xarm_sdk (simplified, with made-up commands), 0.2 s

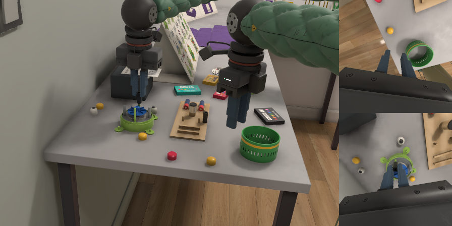R 891 -45 83, 0 0 -100, -95 31 0, 11. L 676 174 117, 0 0 -100, -69 -72 0, 27. Camera 862 858 474, -6 -89 -45, -100 4 4
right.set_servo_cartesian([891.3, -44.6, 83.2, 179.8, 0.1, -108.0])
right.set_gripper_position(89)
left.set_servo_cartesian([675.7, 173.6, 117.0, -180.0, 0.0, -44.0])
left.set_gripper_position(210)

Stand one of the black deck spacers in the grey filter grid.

right.set_servo_cartesian([891.3, -45.0, 78.5, 179.7, 0.1, -108.0])
right.set_gripper_position(0)
left.set_servo_cartesian([675.7, 173.4, 117.0, -180.0, 0.0, -44.0])
